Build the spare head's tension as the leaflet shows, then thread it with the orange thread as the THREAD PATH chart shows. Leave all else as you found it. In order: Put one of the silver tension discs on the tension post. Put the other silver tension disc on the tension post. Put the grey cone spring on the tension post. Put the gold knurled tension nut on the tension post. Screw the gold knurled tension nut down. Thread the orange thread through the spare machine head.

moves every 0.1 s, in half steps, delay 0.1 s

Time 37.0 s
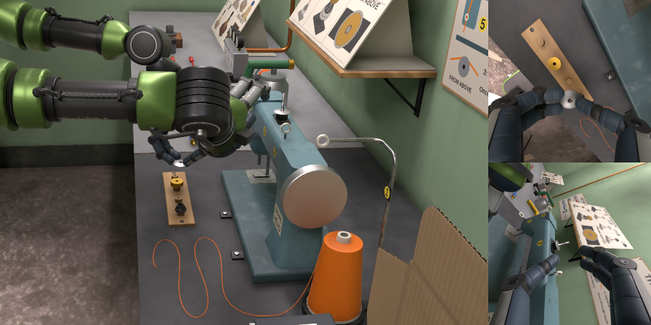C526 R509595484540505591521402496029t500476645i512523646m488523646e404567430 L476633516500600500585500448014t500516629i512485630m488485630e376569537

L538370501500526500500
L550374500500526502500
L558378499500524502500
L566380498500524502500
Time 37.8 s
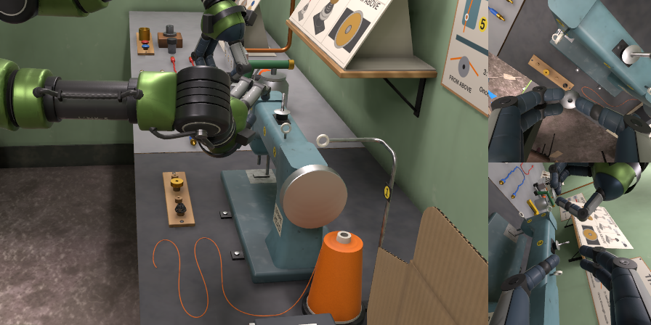C526 R509595484540505591521402496029t500476645i512523646m488523646e404567430 L498593515500600500567500425014t500516629i512485630m488485630e403562535

L589462467500516500500
L588490461500512500500
L582512462498508500500
L570524467
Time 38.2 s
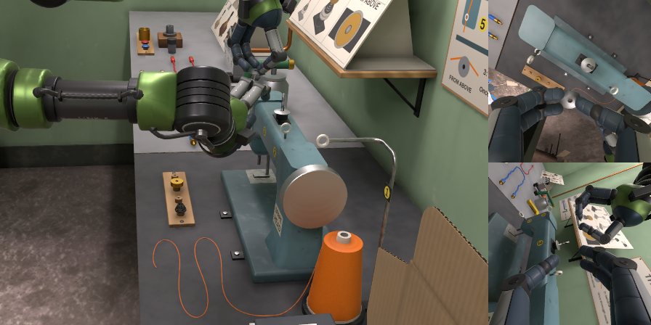C526 R509595484540505591521402496029t500476645i512523646m488523646e404567430 L513590509499600500560501420014t500516629i512485630m488485630e419553532

L548528482500502498500
L526526495500502498500
L508520503
L502512504
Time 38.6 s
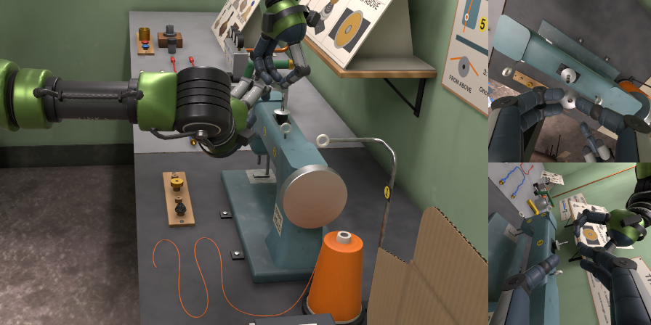C526 R509595484540505591521402496029t500476645i512523646m488523646e404567430 L520594507499600500559500419014t500516629i512485630m488485630e424548531

hold
L498502502
L498500502
hold
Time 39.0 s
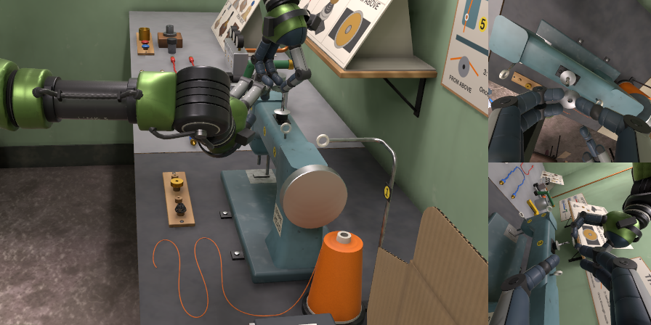C526 R509595484540505591521402496029t500476645i512523646m488523646e404567430 L520595507500600500559500419014t500516629i512485630m488485630e424548531

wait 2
L498498502
L501500506498500498500
L503502510
L503502512496500499500
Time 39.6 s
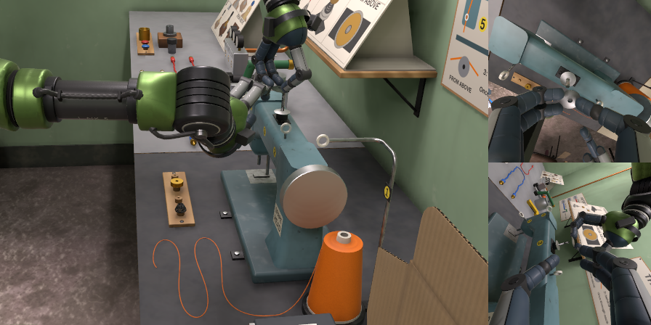C526 R509595484540505591521402496029t500476645i512523646m488523646e404567430 L521596508500600499559499419014t500516629i512485630m488485630e425548532

L503502510496500499500
L503502510496500499500
L503504510496500499500
L503504512496500499500
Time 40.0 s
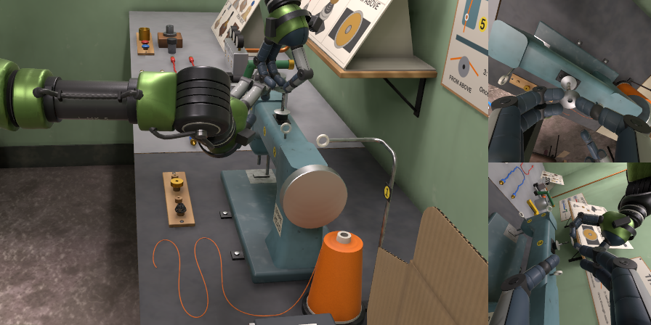C526 R509595484540505591521402496029t500476645i512523646m488523646e404567430 L522596509501600496559497419014t500516629i512485630m488485630e425548533

L503502510
L501502506
L498504502
L496508500
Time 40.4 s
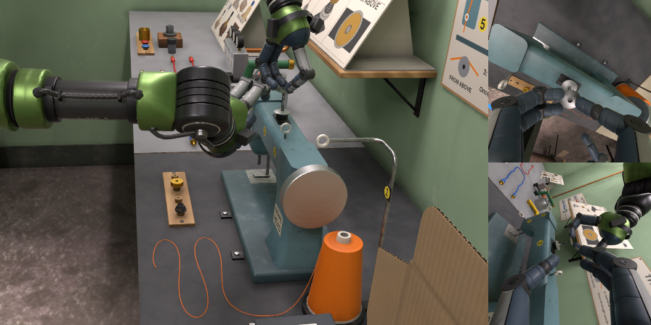C526 R509595484540505591521402496029t500476645i512523646m488523646e404567430 L523597510501600495559495419014t500516629i512485630m488485630e425548534

L496510500
L496512500
L498512500
L498512500
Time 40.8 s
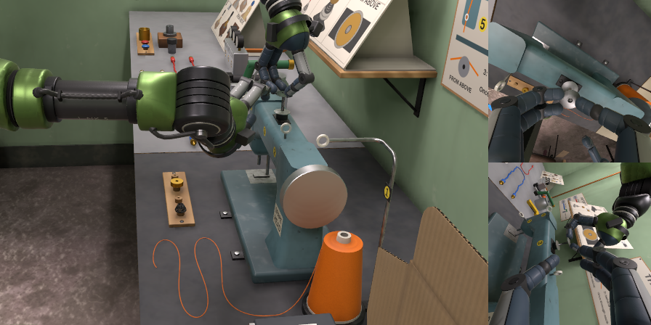C526 R509595484540505591521402496029t500476645i512523646m488523646e404567430 L523599510501600495559496419014t500516629i512485630m488485630e425548534

L498510500
L498510500
L496512500
L496512500
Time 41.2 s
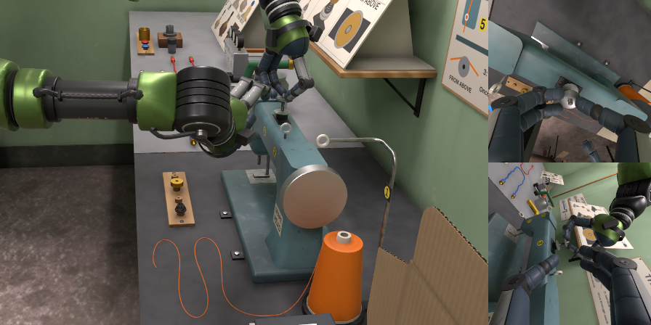C526 R509595484540505591521402496029t500476645i512523646m488523646e404567430 L523602510501600495559495419014t500516629i512485630m488485630e425548534

L496512502
L498510502
L498512502
L498512500
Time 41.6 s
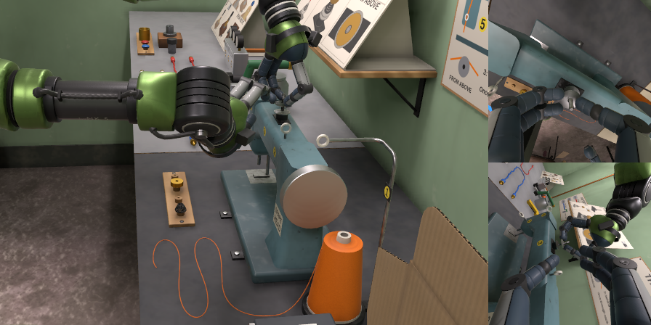C526 R509595484540505591521402496029t500476645i512523646m488523646e404567430 L523604510501600495559495419014t500516629i512485630m488485630e425548534

L496510500
L498508500
L498506500
L498504500
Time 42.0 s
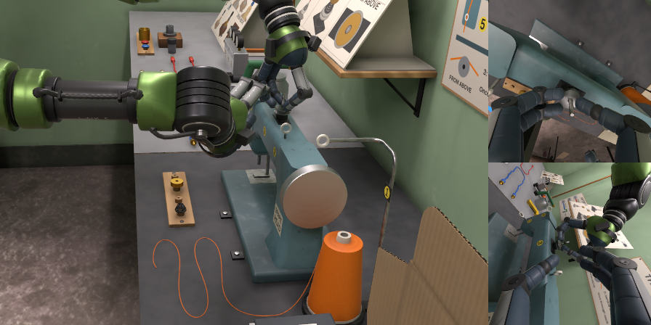C526 R509595484540505591521402496029t500476645i512523646m488523646e404567430 L523606510501600495559496419014t500516629i512485630m488485630e425548534

L496502500
L496502500
hold
hold
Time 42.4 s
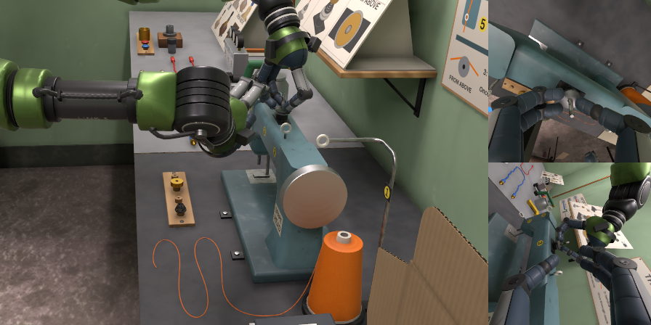C526 R509595484540505591521402496029t500476645i512523646m488523646e404567430 L523606510501600495559495419014t500516629i512485630m488485630e425548534

Lt500498499i500501499m500501499
Lt500504500i500496500m500496500
Lt500510500i500490500m500491500
Lt500512501i500489501m500489501
Lt500509501
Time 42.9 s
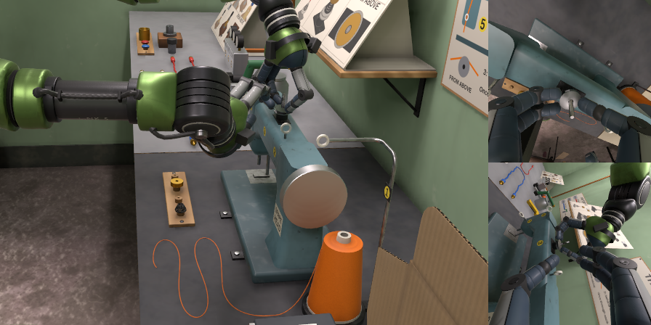C526 R509595484540505591521402496029t500476645i512523646m488523646e404567430 L523607510501600495559495419030t500524629i512477630m488477630e425548534

hold
Lm500498500
hold
L498484500
L498456500
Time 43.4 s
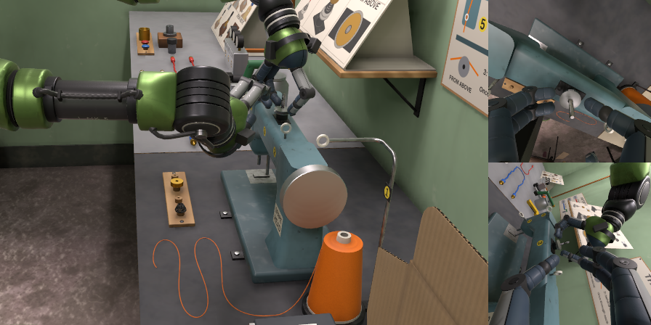C526 R509595484540505591521402496029t500476645i512523646m488523646e404567430 L523606510501600495559496419038t500528630i512473631m488473631e425548534

L496432500
L494418501
L472422505
L439436512
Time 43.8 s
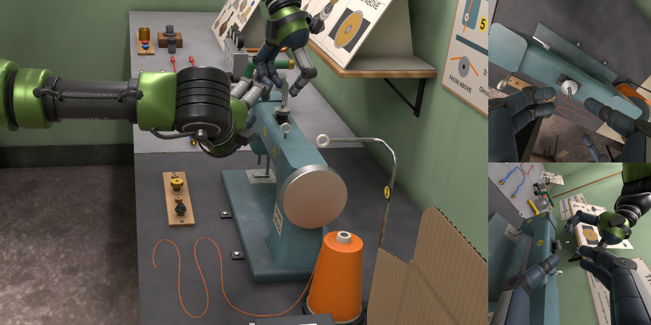C526 R509595484540505591521402496029t500476645i512523646m488523646e404567430 L522594510502600495559495419038t500528630i512473631m488473631e424549534

L403460516500498502500
L381488517
L377520513500496502500
L386556506
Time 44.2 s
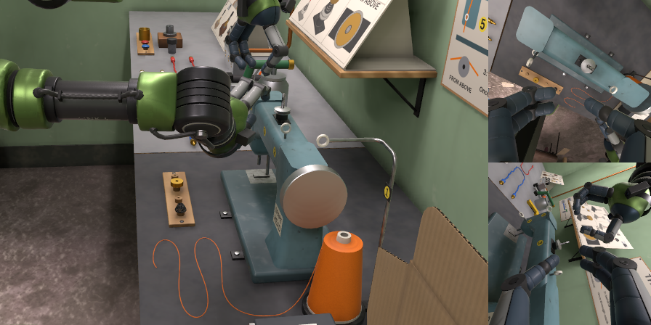C526 R509595484540505592521402496029t500476645i512523646m488523646e404567430 L504590513502600495560495420038t500528630i512473631m488473631e410558535

L401584498502496502500
L414600493502496502500
L424608489502494502500
L430612489502494502500
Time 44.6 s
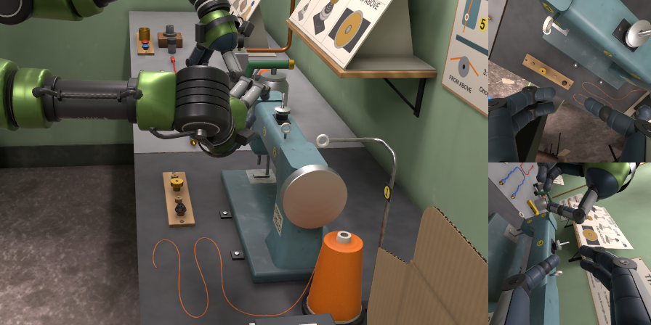C526 R509595484540505591521402496029t500476645i512523646m488523646e404567430 L489606512501600496562497422038t500528630i512473631m488473631e392566536

L436616486502494502500
L443620483502494500500
L455622477504492500500
L468624472504492500500
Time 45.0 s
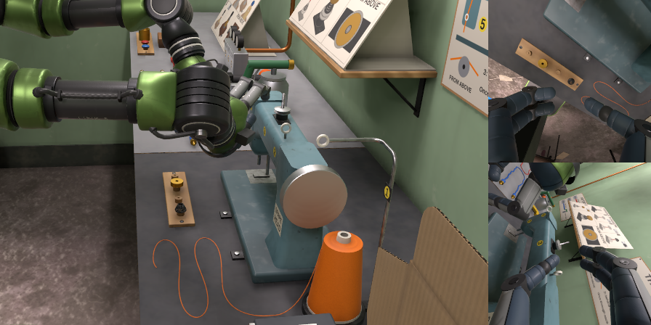C526 R509595484540505591521402496029t500476645i512523646m488523646e404567430 L479626509500600498565498424038t500528630i512473631m488473631e382568536

L482612470504494500500
L491594475502494500500
L496566482
L497540488
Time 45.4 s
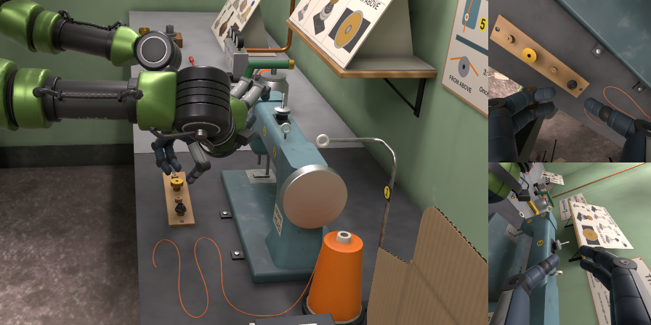C526 R509595484540505591521402496029t500476645i512523646m488523646e404567430 L477644504500600500568500427038t500528630i512473631m488473631e383568535

L497520494
L498508496
L498502498
hold
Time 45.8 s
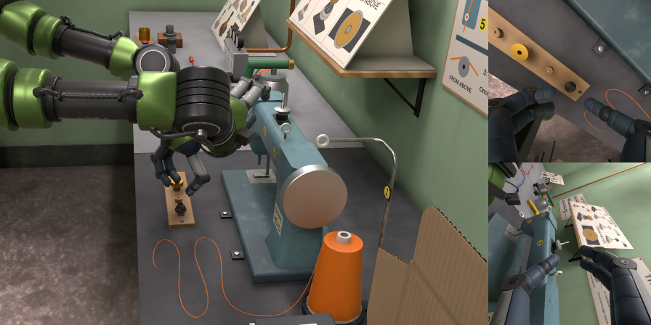C526 R509595484540505591521402496029t500476645i512523646m488523646e404567430 L477647503500600500568500427038t500528630i512473631m488473631e384568534

L498500500
hold
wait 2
L500528500500498500500
L500554498
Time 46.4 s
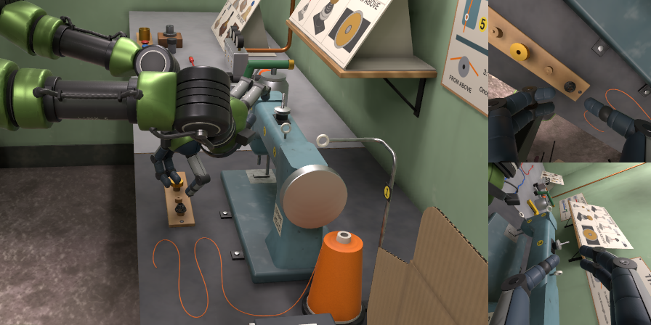C526 R509595484540505591521402496029t500476645i512523646m488523646e404567430 L477648503500600500568500427038t500528630i512473631m488473631e384568534

L502562498
L502550498
L500532498
L498520500
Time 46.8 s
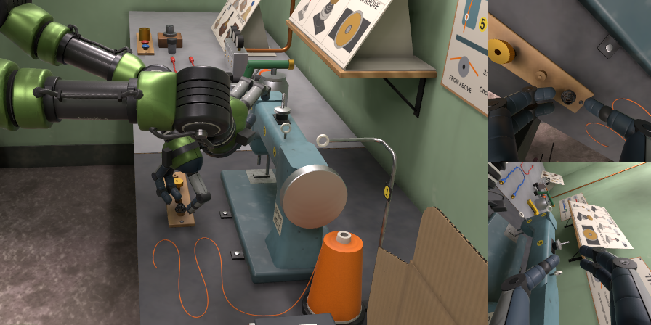C526 R509595484540505591521402496029t500476645i512523646m488523646e404567430 L478657503500600500569500427038t500528630i512473631m488473631e388567533

hold
hold
L498500500
hold
hold
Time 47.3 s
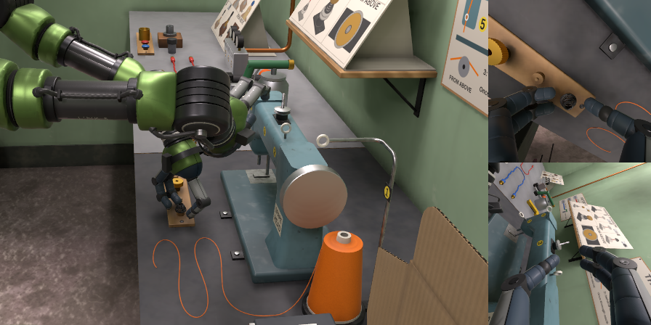C526 R509595484540505591521402496029t500476645i512523646m488523646e404567430 L478659503500600500569500427038t500528630i512473631m488473631e389566533

hold
Lt500495500i500505500m500505500
hold
Lt500495500i500505500m500505500
Lt500495500i500505500m500505500
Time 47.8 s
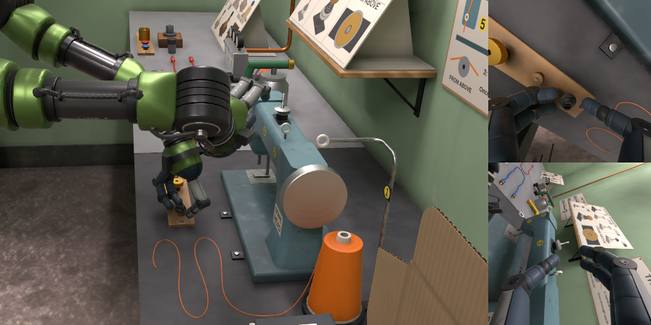C526 R509595484540505591521402496029t500476645i512523646m488523646e404567430 L478659503500600500569500427029t500524630i512478631m488477631e389566533

Lt500495500i500505500m500505500
Lt500495500i500505500m500505500
Lt500495500i500505500m500505500
Lt500495500i500505500m500505500
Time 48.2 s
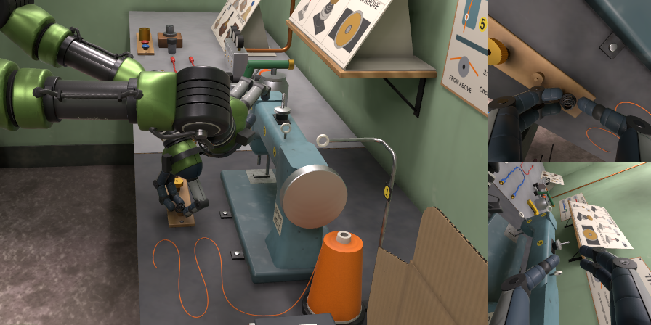C526 R509595484540505591521402496029t500476645i512523646m488523646e404567430 L478659503500600500569500427017t500518630i512483631m488483631e389566533

Lt500495500i500505500m500505500
Lt500499499i500501499m500501499
Lt500498498i500501499m500502499
Lt500496497i500502498m500503498
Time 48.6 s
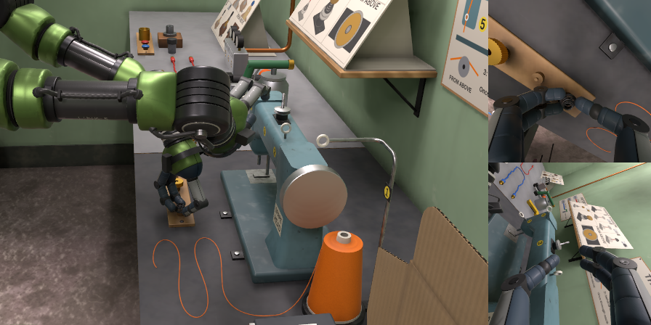C526 R509595484540505591521402496029t500476645i512523646m488523646e404567430 L478659503500600500569500427014t500516630i512486631m488485631e389566533

hold
hold
L498488500
L498474502
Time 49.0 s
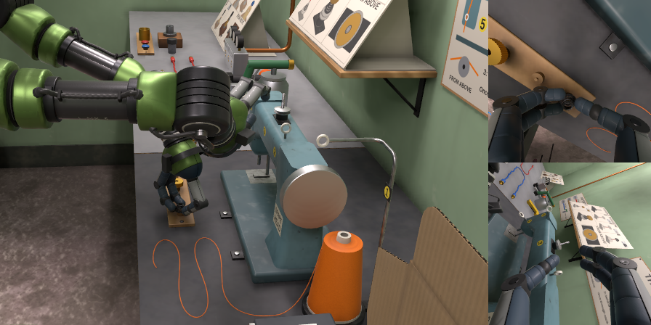C526 R509595484540505591521402496029t500476645i512523646m488523646e404567430 L478658503500600500569500427012t500514629i512486630m488485631e389566533

L497444508500502500500t500498499
L498414516500504500500t500499500
L497388525
L500376528500506500500i500502500
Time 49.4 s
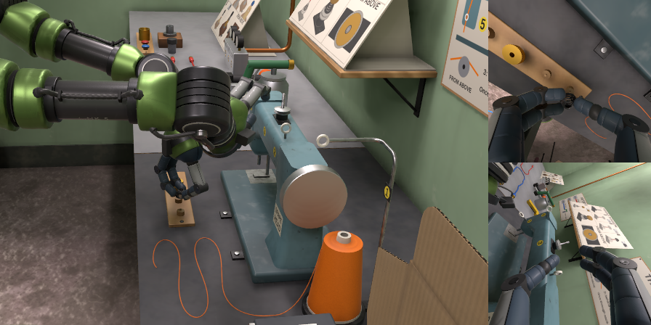C526 R509595484540505592521402496029t500476645i512523646m488523646e404567430 L478646505500600500568500426011t500514629i512486630m488486630e383568535

L508370529500506500500
L518368528500506500500t500498499m500503499
L531370524502506502500t500497499i500502499
L543374521502506502500
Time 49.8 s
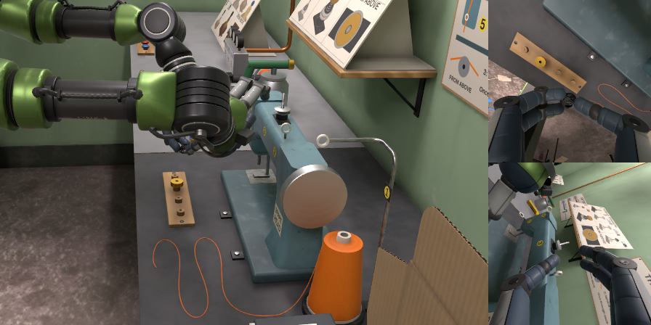C526 R509595484540505591521402496029t500476645i512523646m488523646e404567430 L480624510501600500565499424011t500514629i512486631m488486631e383568536

L556378515500506502500
L562382512500506502500
L568384510500506500500t500498500
L572390509
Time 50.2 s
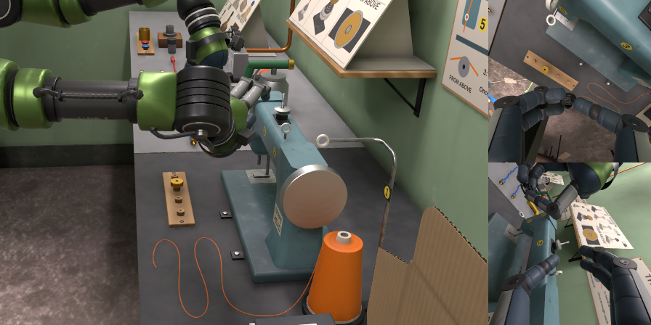C526 R509595484540505591521402496029t500476645i512523646m488523646e404567430 L491603512500600500562500422011t500514629i512486631m488486631e395565535

L579406502500504500500t500498499
L588428493500504500500
L593460482500504500500
L592490474500504500500
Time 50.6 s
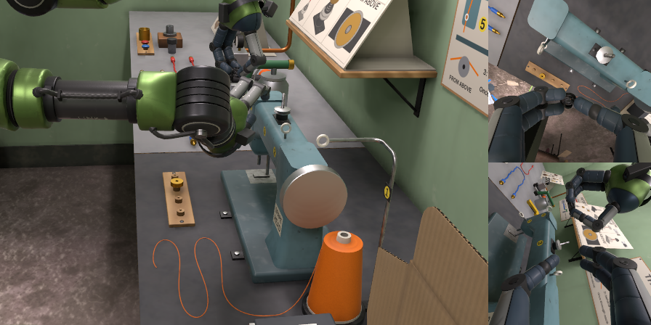C526 R509595484540505591521402496029t500476645i512523646m488523646e404567430 L506590512500600500560500420011t500514629i512486631m488486631e412557534

L583516471
L569528475
L547530486
L526526499
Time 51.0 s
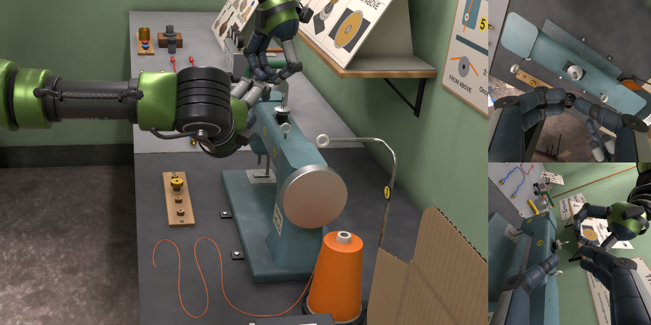C526 R509595484540505591521402496029t500476645i512523646m488523646e404567430 L519594507499600500559501420011t500514629i512486631m488486631e423549532

L511518505i500503499
L503512506
hold
Li500502499
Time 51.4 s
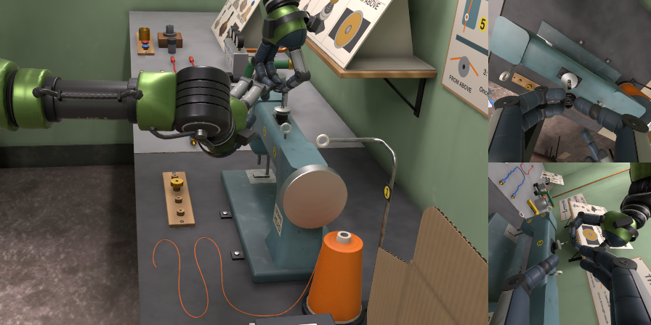C526 R509595484540505591521402496029t500476645i512523646m488523646e404567430 L521596508500600500559500420011t500514629i512487631m488486631e424549532

L498500500m500502499
hold
Lt500499500
hold
hold
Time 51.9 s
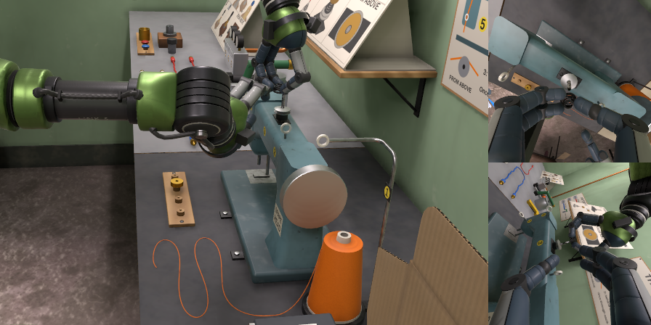C526 R509595484540505591521402496029t500476645i512523646m488523646e404567430 L521597508500600500559500420011t500515630i512487631m488486631e424549532

L498498502
L502500504
L505500505
L507500507
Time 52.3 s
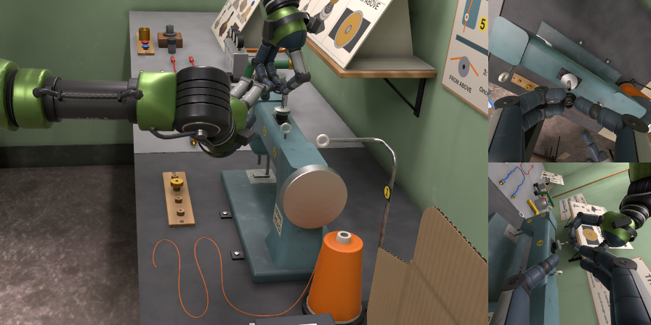C526 R509595484540505591521402496029t500476645i512523646m488523646e404567430 L521597508500600500559500420011t500515630i512487631m488486631e425548532

L507500507
L507502507
L505502507
hold
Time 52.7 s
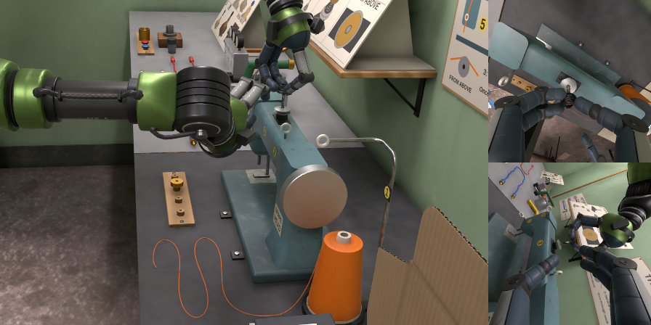C526 R509595484540505591521402496029t500476645i512523646m488523646e404567430 L523597509500600500559500420011t500515630i512487631m488486631e426547532

L498504502
L498506500
L498510500
L498512500
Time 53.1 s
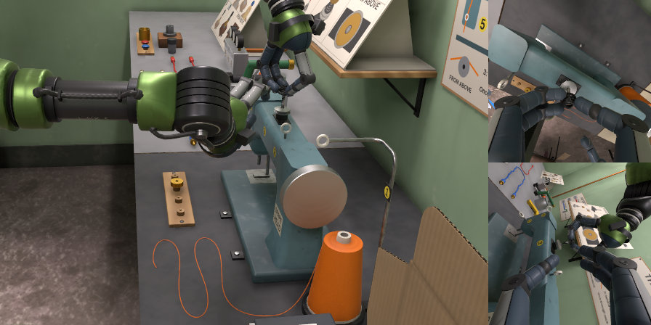C526 R509595484540505591521402496029t500476645i512523646m488523646e404567430 L523598510500600500559500420011t500515630i512487631m488486631e426547532

L498512500
L496512500
L496510500
L496512500
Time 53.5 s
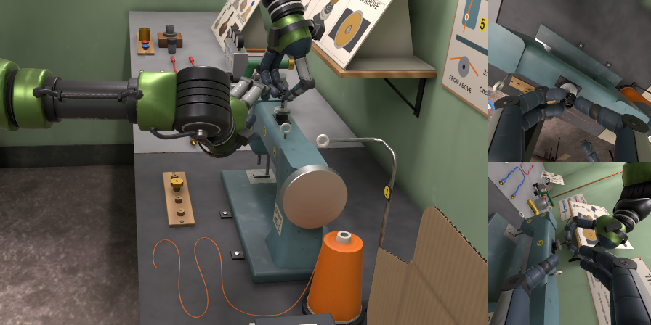C526 R509595484540505591521402496029t500476645i512523646m488523646e404567430 L523601510500600500559500420011t500515630i512487631m488486631e426547532

L498512500
L498512500
L498512500
L498510500
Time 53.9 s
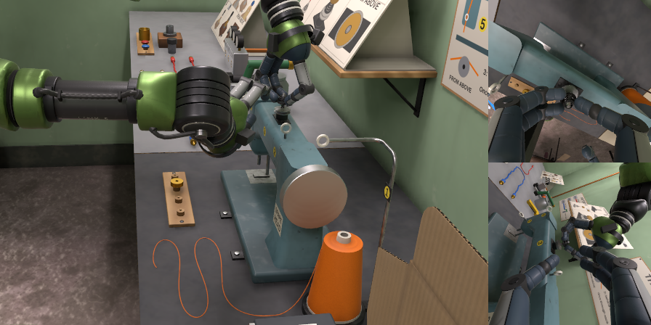C526 R509595484540505591521402496029t500476645i512523646m488523646e404567430 L523603510500600500559500420011t500515630i512487631m488486631e426547532

L496510500
L496508500
L498506500
L498506500
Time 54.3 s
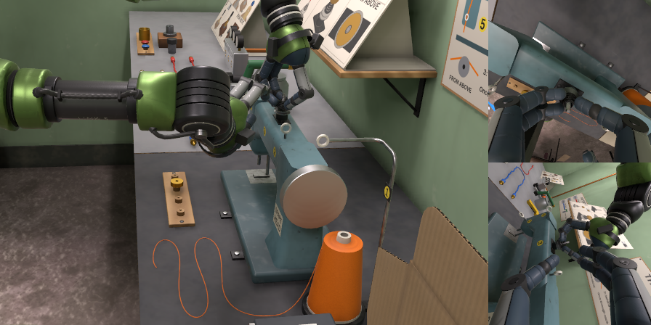C526 R509595484540505591521402496029t500476645i512523646m488523646e404567430 L523605510500600500559500420011t500515630i512487631m488486631e426547533

hold
hold
Lt500498499
Lt500497499
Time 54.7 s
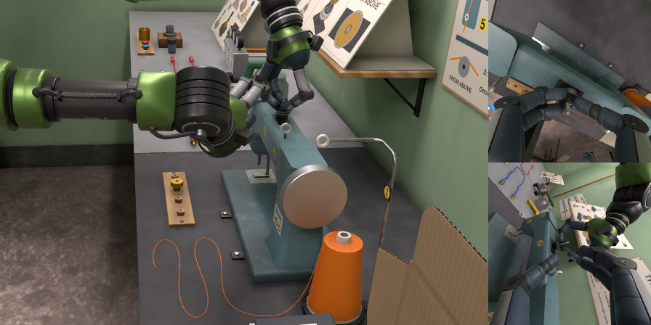C526 R509595484540505591521402496029t500476645i512523646m488523646e404567430 L523605510500600500559500420011t500514629i512487631m488486631e426547532

hold
hold
L496502500m500503499
L498498500t500498499
